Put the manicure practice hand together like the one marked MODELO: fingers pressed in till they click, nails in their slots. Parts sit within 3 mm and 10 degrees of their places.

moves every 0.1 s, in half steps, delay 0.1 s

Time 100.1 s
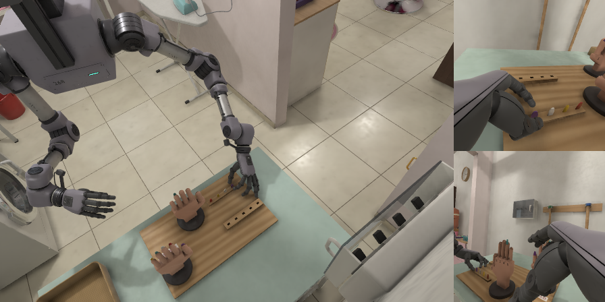C553 R371711369576561522562442447096t515488623i526605624m505606625r484606622l460602603e304710447 L478759403446574461442500581041t521472624i522435625m505396625r480356597l456378585e457686506

Lt499489500
Lt500489500i499506500
L500502500i499506499
Li499507499
hold
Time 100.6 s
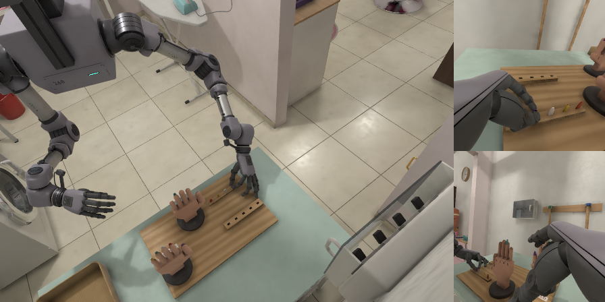C553 R371711369576561522562442447096t515488623i526605624m505606625r484606622l460602603e304710447 L478759403446575461442500581025t520460624i521444625m505396625r480356597l456378585e457686506

Li500505499
Lt500495498i500506498
Lt500496498i499507497
hold
Lt500496498i499507497
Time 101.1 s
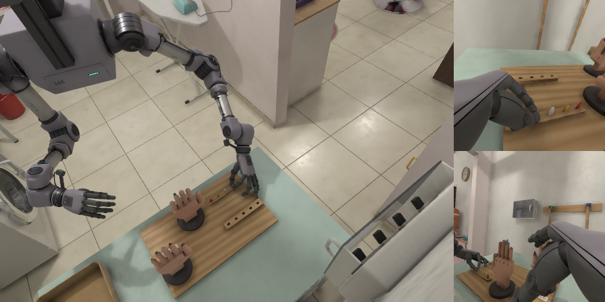C553 R371711369576561522562442447096t515488623i526605624m505606625r484606622l460602603e304710447 L478759403446575461442500581024t520461624i521448624m505396625r480356597l456378585e457686506

Lt501494497
L500496500
L496476499
L489456494499500502500
L471440480496500505500
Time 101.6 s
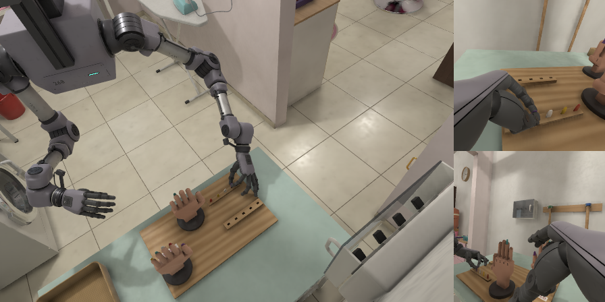C553 R371711369576561522562442447096t515488623i526605624m505606625r484606622l460602603e304710447 L478755402446574461442500581024t520462623i521449624m505396625r480356597l456378585e458685507

L451432466495498509500
L438430460494498511500
L434428460492498510500
L435428458492498510500
L433426457491498512500
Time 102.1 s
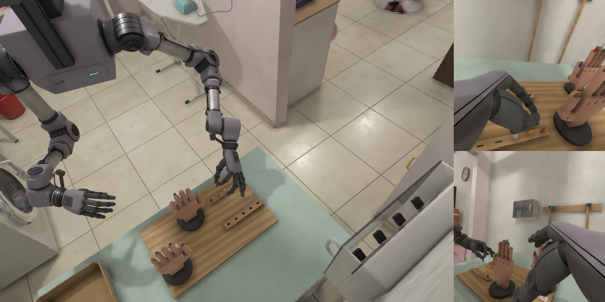C553 R371711369576561522562442447096t515488623i526605624m505606625r484606622l460602603e304710447 L463737393441568457440500580024t520462623i521449624m505396625r480356597l456378585e457684511

L436428459493498512500
L440434460494498511500
L460466470495498507500
L476494478
L489506489497500501500
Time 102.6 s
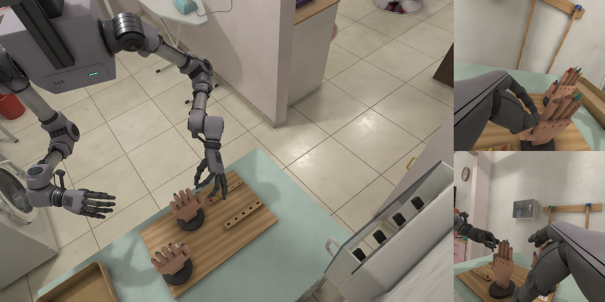C553 R371711369576561522562442447096t515488623i526605624m505606625r484606622l460602603e304710447 L449722383437561452439499579024t520462623i521449624m505396625r480356597l456378585e449692508

hold
hold
hold
L503506499
L503510497499498502500
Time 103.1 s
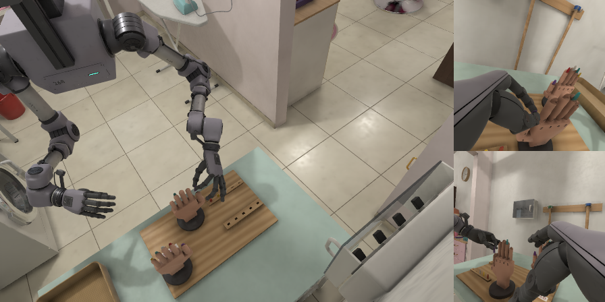C553 R371711369576561522562442447096t515488623i526605624m505606625r484606622l460602603e304710447 L448723382437560452439499579024t520462623i521449624m505396625r480356597l456378585e446694506

L502512494497496501500
L502510494498496499500
L503508497
L504506500500498500500
hold
